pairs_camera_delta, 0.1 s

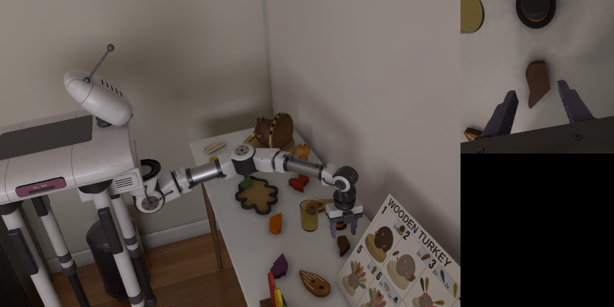R 383 267 1549, 11 84 53, 98 -17 7, 57. Base. Camera 1144, -12 -84 -52

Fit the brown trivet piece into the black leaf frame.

position x=+3 y=+10 z=+5 rotation rx=-0.2 ry=-0.3 rz=-0.5
